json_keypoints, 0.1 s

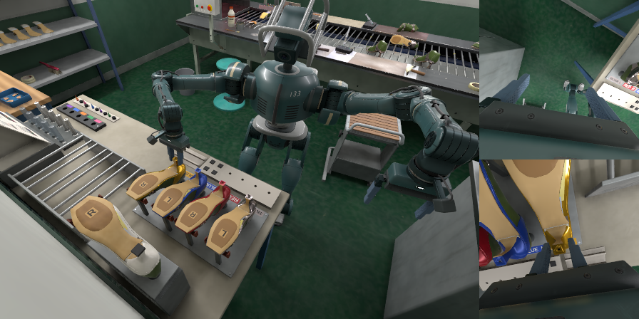R 458 -313 946, 13 -3 -99, -20 -98 0, 34. L 535 393 1127, 0 0 -100, 0 -100 0, 110. Base. Camera 970 127 1620, -65 -22 -72, -35 94 3
{"right": {"points": [442.2, -309.5, 1065.3, 463.6, -286.2, 946.4, 452.8, -339.0, 946.3]}, "left": {"points": [534.5, 392.8, 1247.1, 534.6, 327.8, 1127.1, 534.5, 457.8, 1127.1]}, "base": [0.0, 0.0, 0.000]}

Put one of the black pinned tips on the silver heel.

{"right": {"points": [442.3, -309.6, 1073.2, 463.7, -286.3, 954.4, 452.9, -339.1, 954.3]}, "left": {"points": [534.5, 393.0, 1246.6, 534.6, 327.8, 1126.7, 534.5, 457.8, 1126.5]}, "base": [-0.2, -0.1, 0.000]}
